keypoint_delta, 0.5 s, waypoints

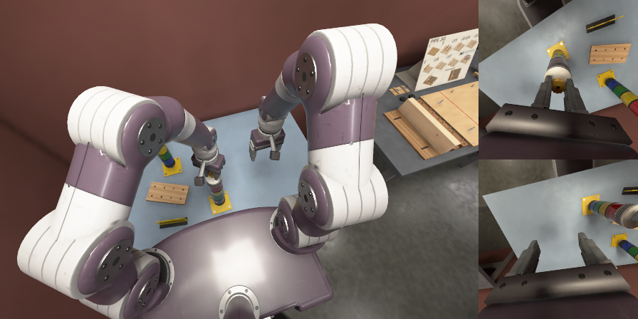R 87 603 368, 0 100 0, -95 0 -30, 76. L -97 654 312, 0 100 0, -94 0 35, 27. Base. Camera 995, 0 87 49, 100 0 0

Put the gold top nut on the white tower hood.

R500500500500500500500500500 L500505500511500500490500500 B499499500
